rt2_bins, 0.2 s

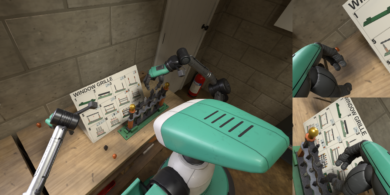R 440 -192 276, 1 3 -100, 70 71 3, 25, tips 16 27 124, 24 67 126, 7 67 125, -10 40 66, -21 39 60. L 523 235 214, 1 -1 -100, -100 1 -1, 35, tips 15 -22 124, 24 -72 125, 6 -72 125, -10 -40 66, -22 -39 59. Base. Camera 98 321 815, 41 -57 -71, -71 -69 15

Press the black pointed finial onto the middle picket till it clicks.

0 134 134 132 127 132 128 188 128 128 128 128 128 128 128 128 128 128 128 128 128 128 128 128 128 128 128 128 128 162 128 128 128 128 128 128 128 128 128 128 128 128 128 128 128 128 128 128
